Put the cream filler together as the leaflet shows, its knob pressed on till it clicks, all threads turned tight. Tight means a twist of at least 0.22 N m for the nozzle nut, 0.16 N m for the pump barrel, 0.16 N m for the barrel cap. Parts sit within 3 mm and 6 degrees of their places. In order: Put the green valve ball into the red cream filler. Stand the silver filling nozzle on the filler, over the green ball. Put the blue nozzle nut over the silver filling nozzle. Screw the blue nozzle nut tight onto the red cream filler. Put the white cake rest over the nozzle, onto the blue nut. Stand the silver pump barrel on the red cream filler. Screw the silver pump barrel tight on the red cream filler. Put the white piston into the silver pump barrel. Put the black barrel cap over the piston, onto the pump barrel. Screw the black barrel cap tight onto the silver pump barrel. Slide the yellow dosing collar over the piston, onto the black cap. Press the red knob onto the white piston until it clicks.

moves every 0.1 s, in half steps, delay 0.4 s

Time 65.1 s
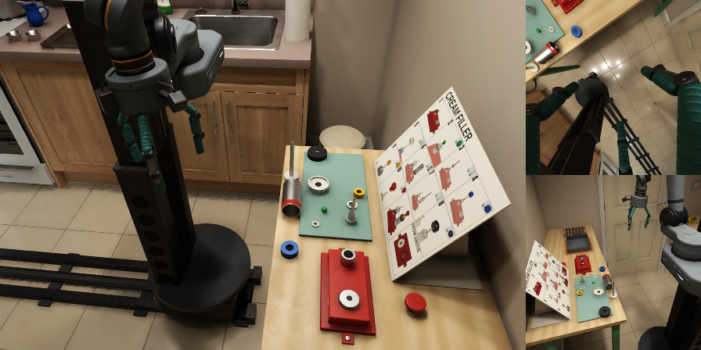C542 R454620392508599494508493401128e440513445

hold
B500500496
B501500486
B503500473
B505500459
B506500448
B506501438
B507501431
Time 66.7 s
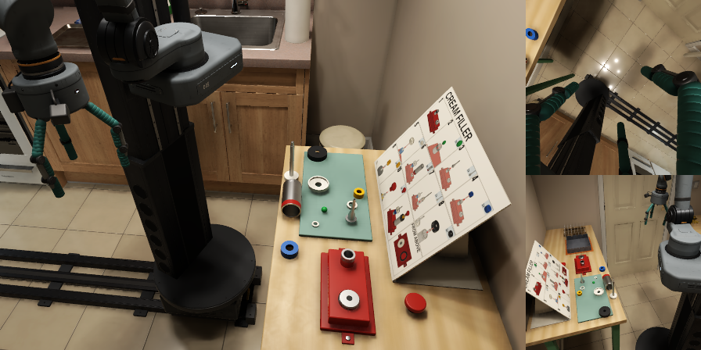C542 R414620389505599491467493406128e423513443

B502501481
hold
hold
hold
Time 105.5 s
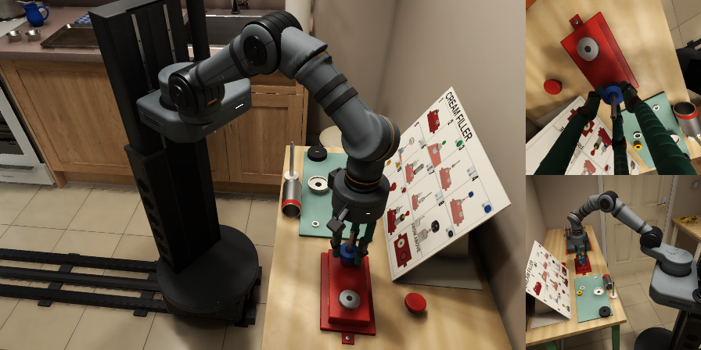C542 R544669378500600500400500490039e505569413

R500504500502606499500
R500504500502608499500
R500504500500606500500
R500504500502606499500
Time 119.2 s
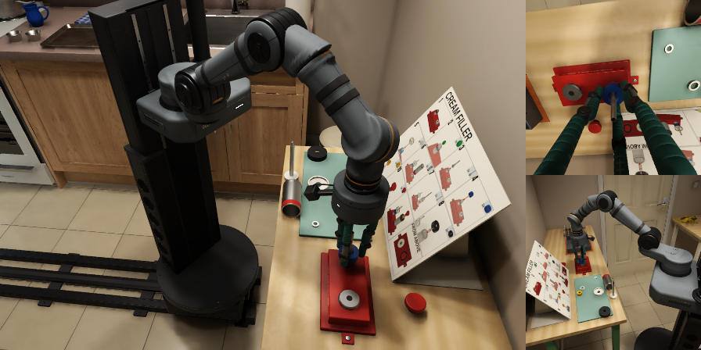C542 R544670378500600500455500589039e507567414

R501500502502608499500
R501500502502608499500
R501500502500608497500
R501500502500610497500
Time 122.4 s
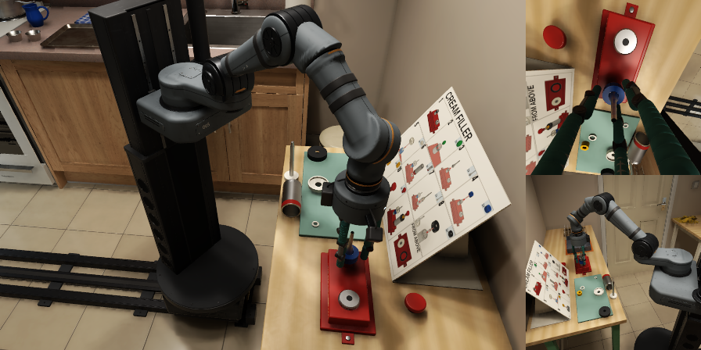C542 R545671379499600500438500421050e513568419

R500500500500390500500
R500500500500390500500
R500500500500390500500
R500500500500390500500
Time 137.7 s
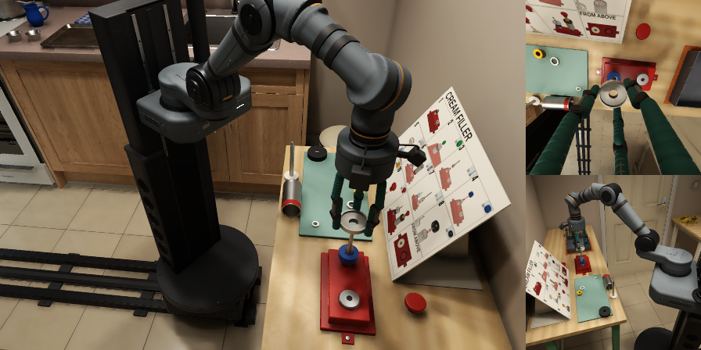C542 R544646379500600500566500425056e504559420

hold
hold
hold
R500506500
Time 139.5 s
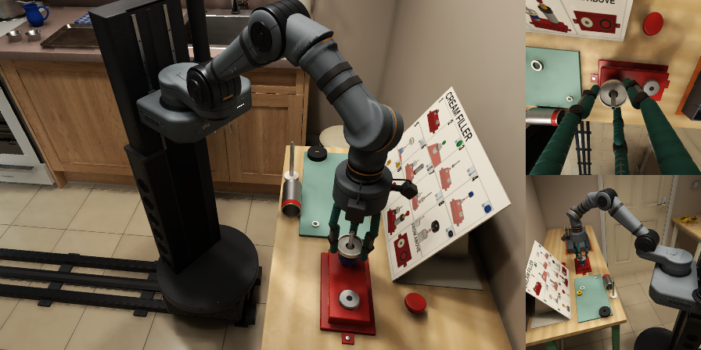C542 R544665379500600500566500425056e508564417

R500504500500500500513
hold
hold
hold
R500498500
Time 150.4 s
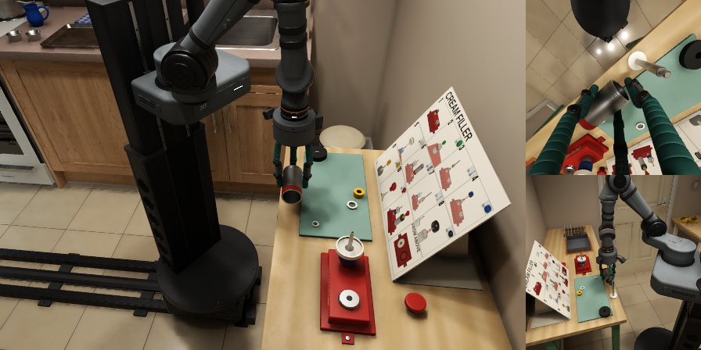C542 R517671440500600500508500600060e504540442

R520454429471446511500
R524452421467436516500
R523452419465430523500
R522452420461428528500
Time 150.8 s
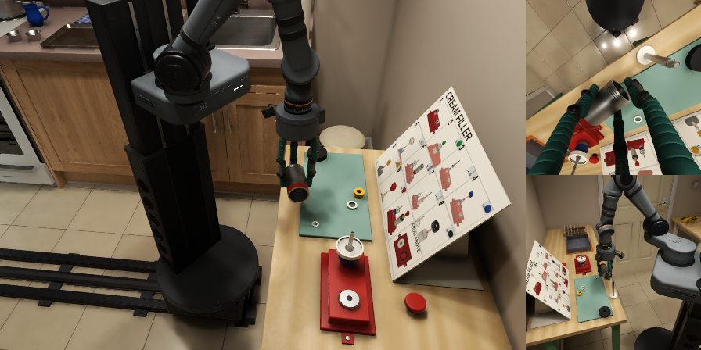C542 R519665433499600492491508599060e498538443

R522454425461428535500
R523454426462428540500
R522456428462432547500
R520458429463434551500
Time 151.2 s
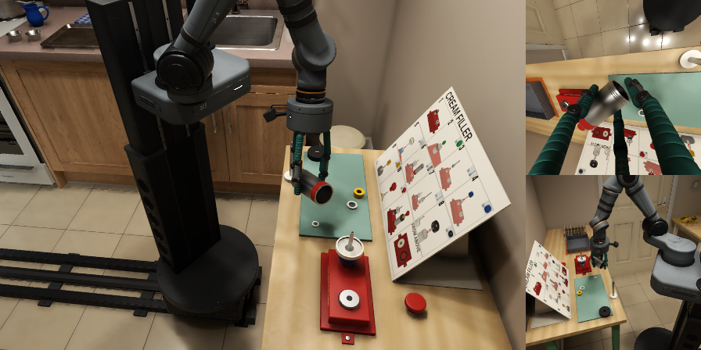C542 R523655417495595468444524580060e496535444

R520460432465438557500
R520460432464442560500
R519462430465446565500
R520464429466450569500
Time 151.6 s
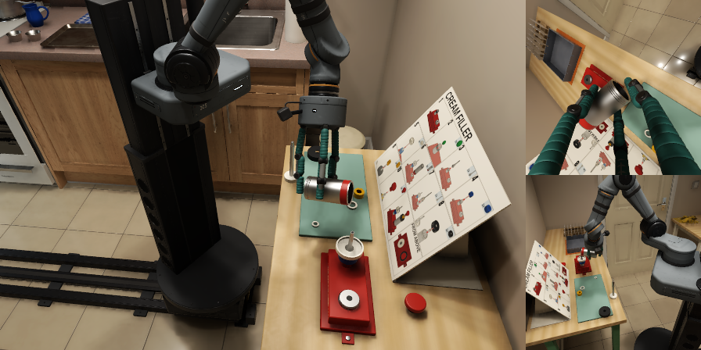C542 R528646400492581441407515534060e501536447

R521466426467456573500
R521472426468462575500
R521482423469468577500
R522494420470472578500
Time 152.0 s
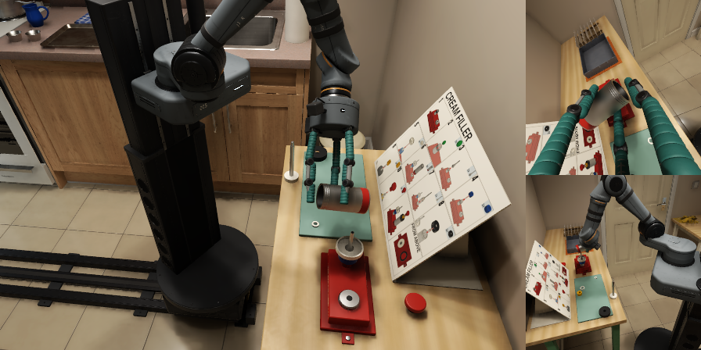C542 R533637385489559420404473494060e511541448

R521516426472478577500
R518538436473484571500
R513554453477490564500
R506560471483494552500
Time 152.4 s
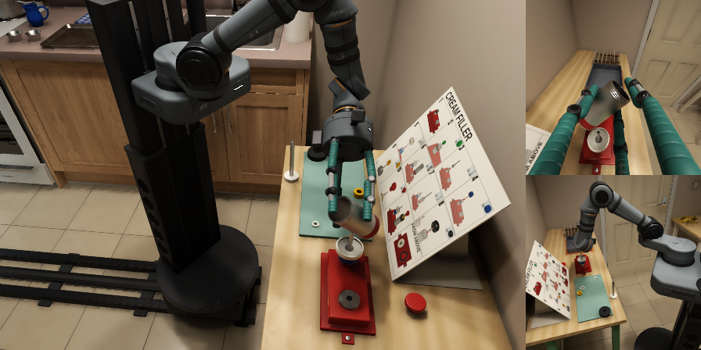C542 R538632368487532406437424483060e523552443

R501554487488496538500
R496542495492498526500
R497528500496498515500
R498516501
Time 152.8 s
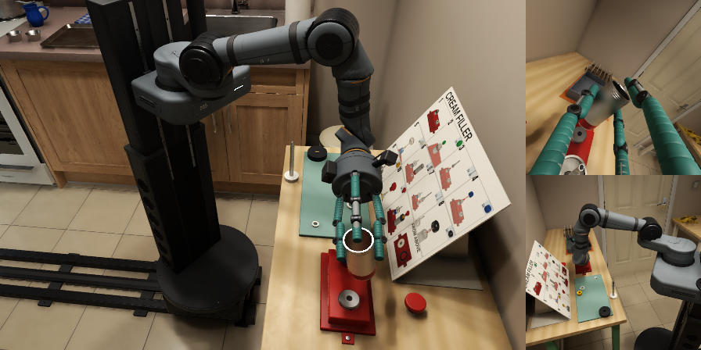C542 R542640356486507401482402495060e535575434

R498506501500500503500
hold
hold
hold
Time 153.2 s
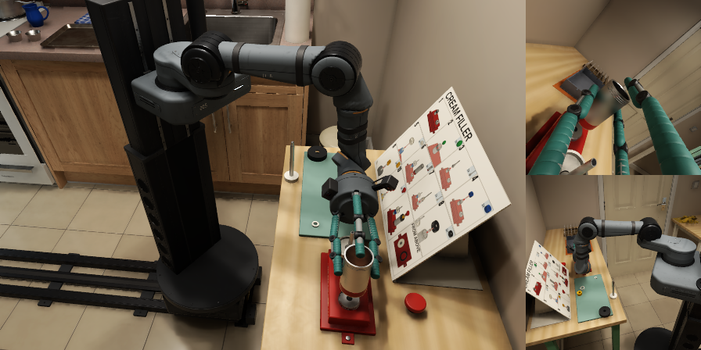C542 R542648354488499401499400501060e538591432

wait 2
R500510500
R500522500
R501530502
R501532502
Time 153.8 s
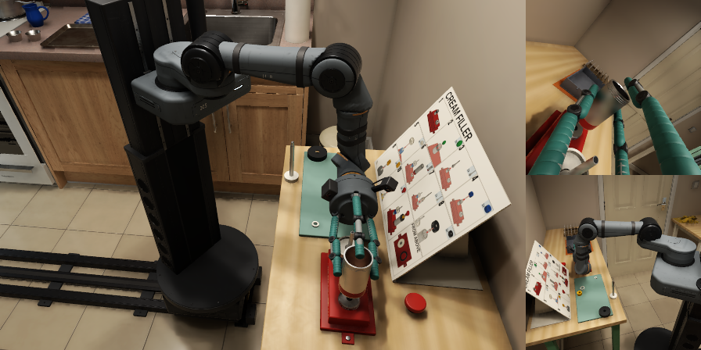C542 R542648354487499401500400501060e538592432

R498530501
R498526501
R500522500
R501516502
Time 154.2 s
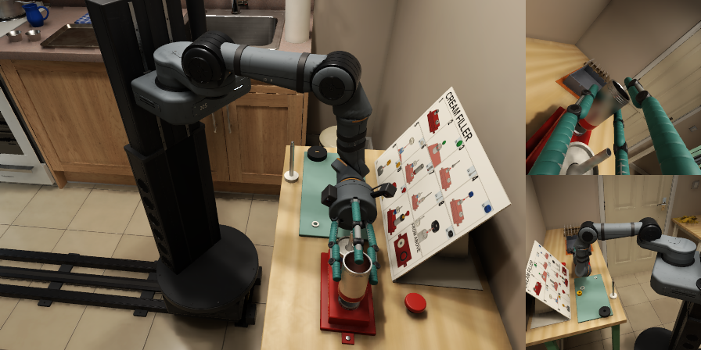C542 R542654355487499401500400501060e538596432

R501508502
hold
hold
hold
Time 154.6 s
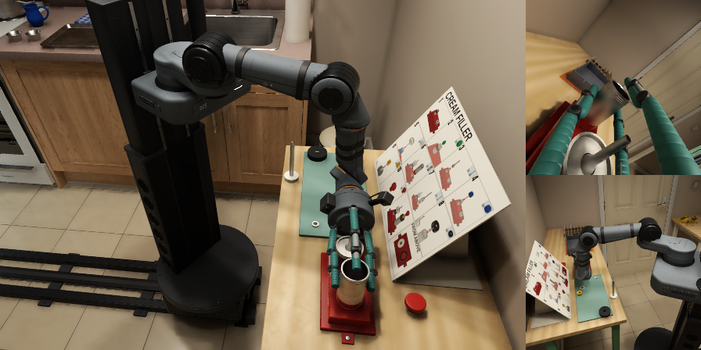C542 R542659355487499401500400501060e538602432

R500500503503500500514
hold
R500500503500500500500
hold
hold
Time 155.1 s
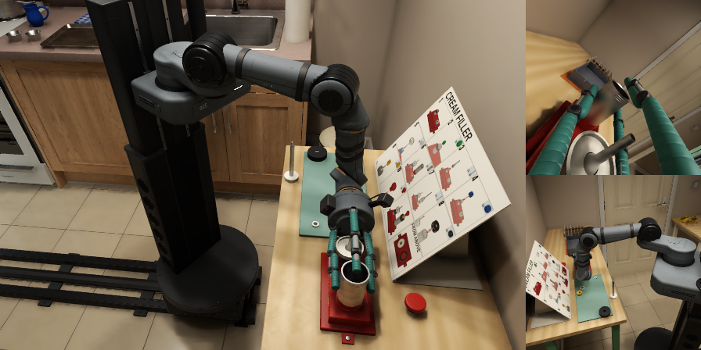C542 R542660354487499401500400501060e538603432

hold
hold
hold
R500502503
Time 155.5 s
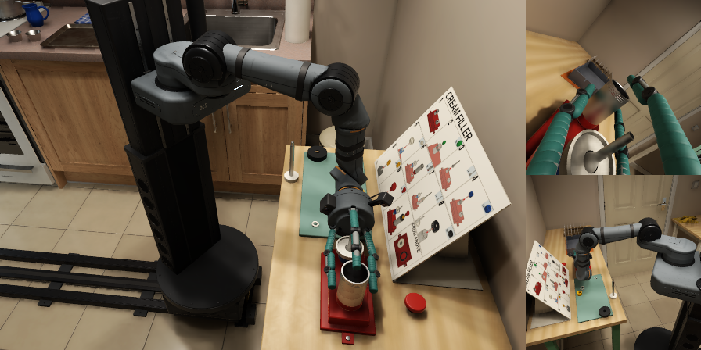C542 R542660355487499401500400501074e538603433

R500502507
R504500519
R504498529502500499500
R504496536504500495500
R506490535507500490500
R504480526516502478500
R503472518524504468491
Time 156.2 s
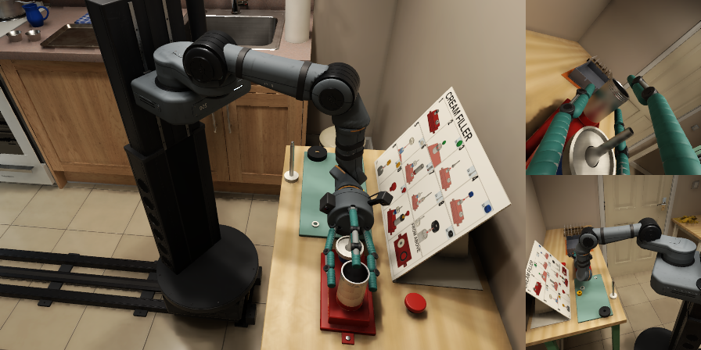C542 R542660357487499401500400501074e539603434

R500466507532508459500
R500464500538512453500
R498464497540516449500
R498468494541518451500
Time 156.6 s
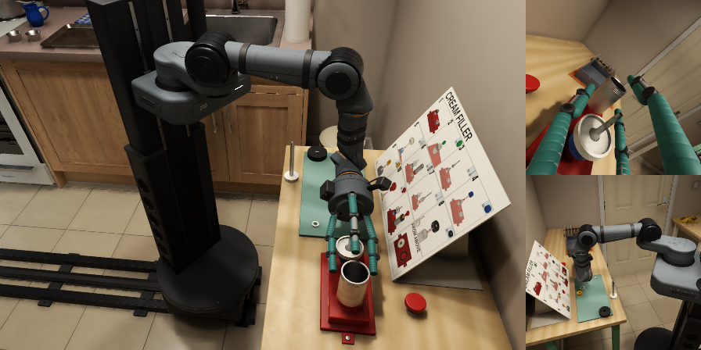C542 R543658364488507401491401494074e541594439

R499470491542522452500
R497472490542526455500
R499472488541530458500
R498472487542532460500
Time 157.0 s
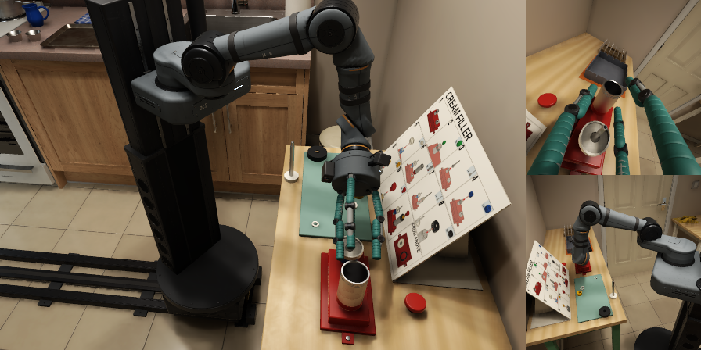C542 R543650365488536408458414472065e533568438

R499474486542534462500
R499476481543538464500
R499482478544540468500
R497490475543542471500
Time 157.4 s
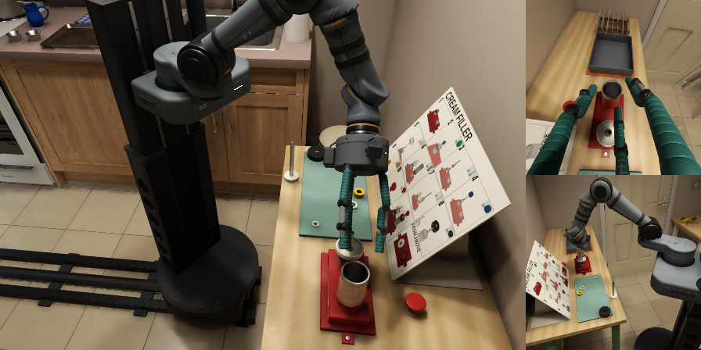C542 R542644363489567426426445461065e517548433

R496506478544542476500
R497518482545542480500
R499530488541540485500
R501536494535534490500
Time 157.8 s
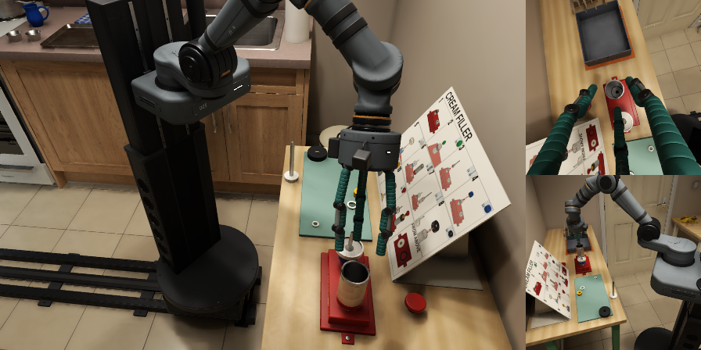C542 R542638359493588453406478473065e508543425

R500534500526526491500
R500526503516518496500
R500514503509510499500
R501508502504506499500
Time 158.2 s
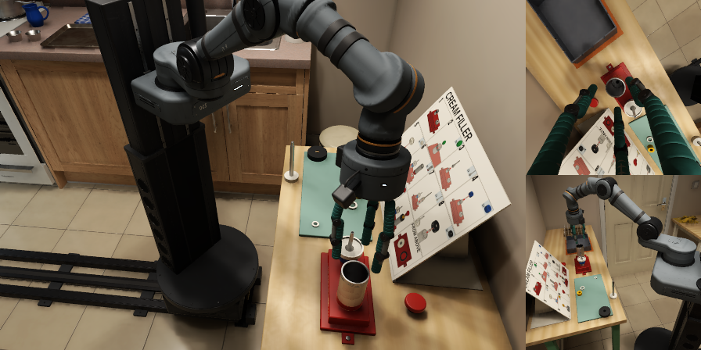C542 R542641355497599485400497501065e506555410

hold
hold
hold
hold
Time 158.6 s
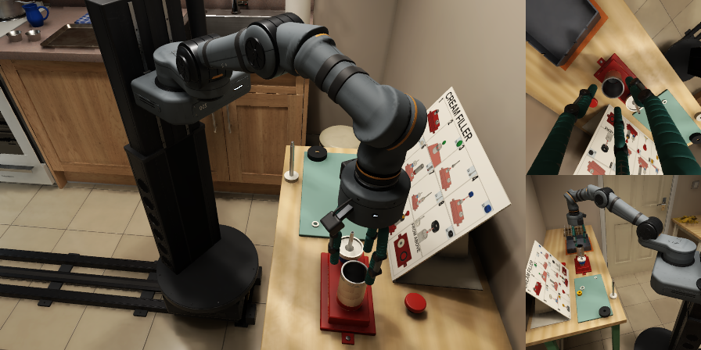C542 R542646355499600499401500515065e507566402

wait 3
R499512498
R499528496
R499544496
R499552498
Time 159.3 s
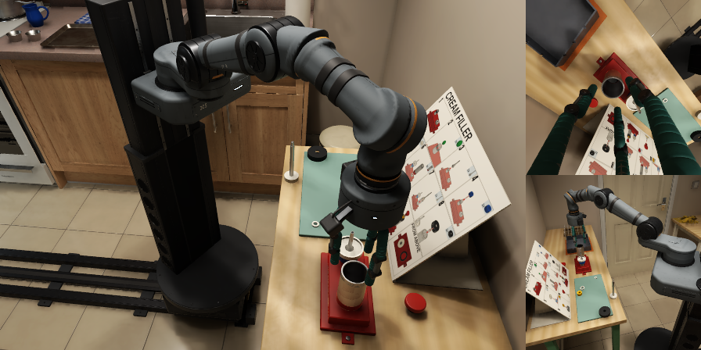C542 R542647355500600500401500517065e507567402

R500544500
R500530500500500500477
R502514499
hold
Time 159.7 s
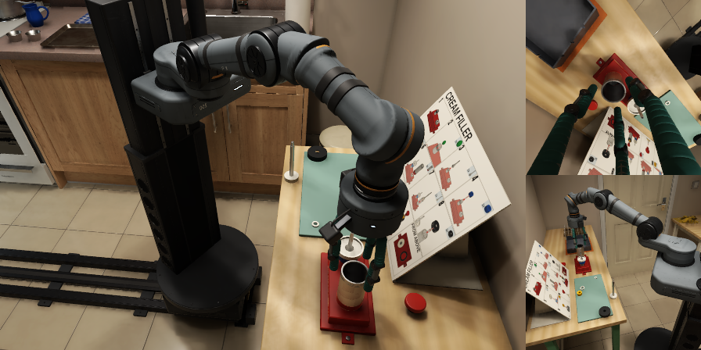C542 R542652355500600500401500516065e507569401

R500500500
hold
hold
hold
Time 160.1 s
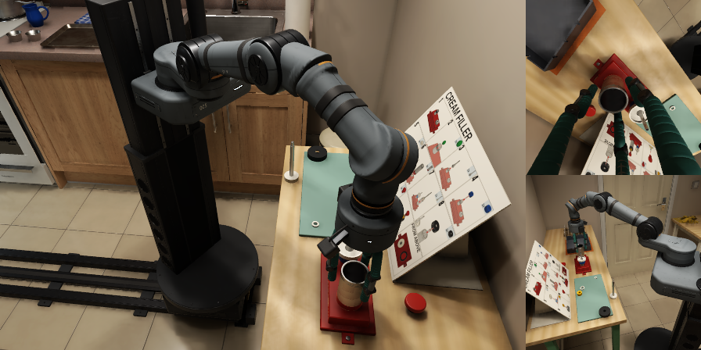C542 R542659355499600500401499517062e508572400

hold
R500500500500504500500
R499500498500526500500
R499500498500554500500
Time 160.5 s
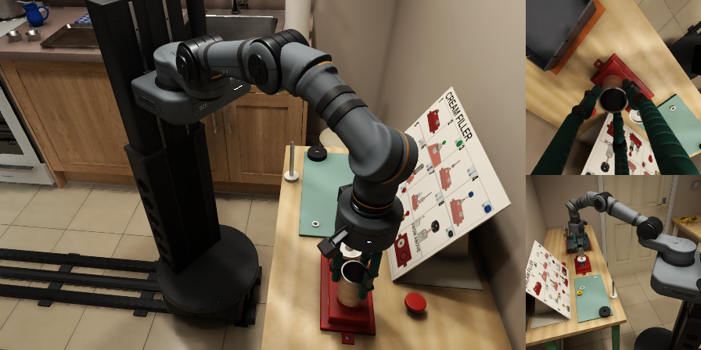C542 R542659355500600500401500517050e508572400

R499500498500580500500
R500500500500598500500
R500500497500606500500
R500500497499608498500
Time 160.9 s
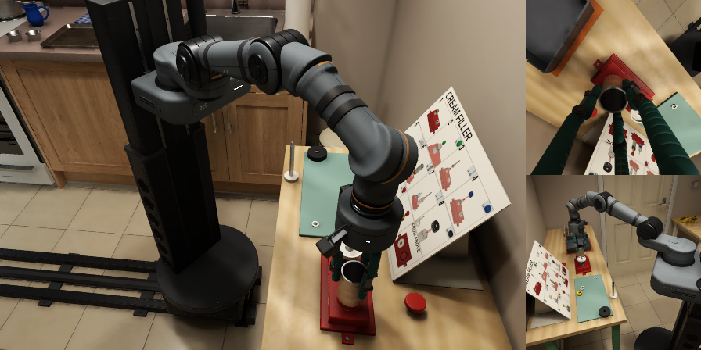C542 R542659355500600500403499524050e508572400

R499500498499608498500
R500500497499608498500
R500500497499608498500
R500500497499608498500
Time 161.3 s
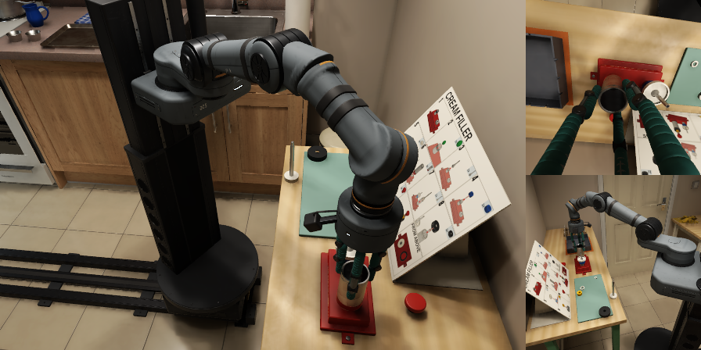C542 R542659355500600500440499580050e509572401

R499500498499608498500
R499500498499608498500
R499500498499608498500
R499500498500608497500
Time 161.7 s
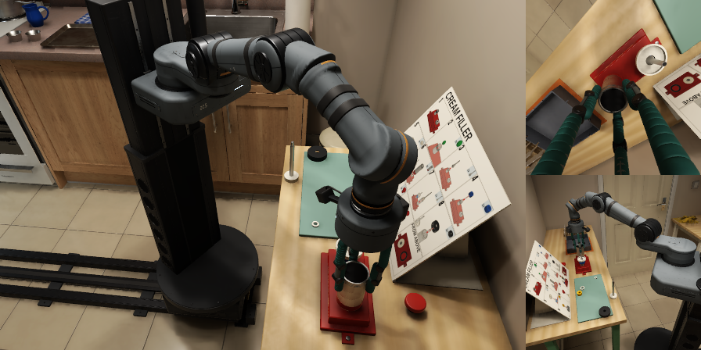C542 R542660355500600500517500598050e510572402

R499500498500610497500
R499500498499610498500
R499500498499608498500
R499500498499608498500
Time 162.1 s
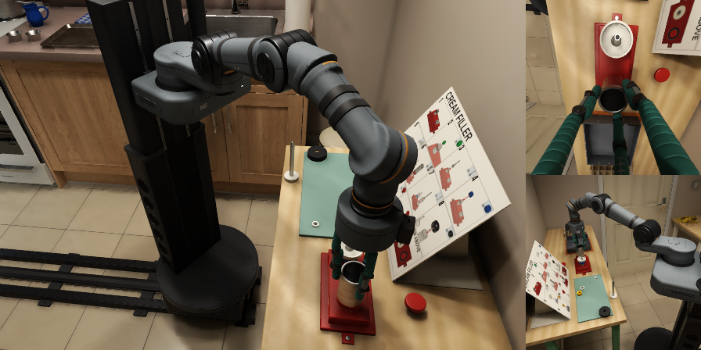C542 R542660355500600500583500555050e511573403

R499500498499608498500
R499500498499608498504e506520508
R499500498499610498500
R499500498499608498500
